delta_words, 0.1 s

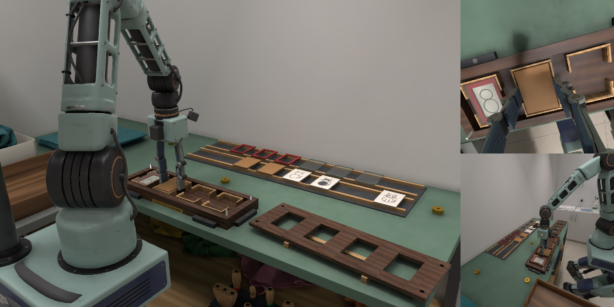R -176 466 1064, 0 100 0, 79 0 -61, 55. Base. Camera 512, -1 35 94, 100 3 0

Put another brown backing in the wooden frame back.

R down 5 close 8
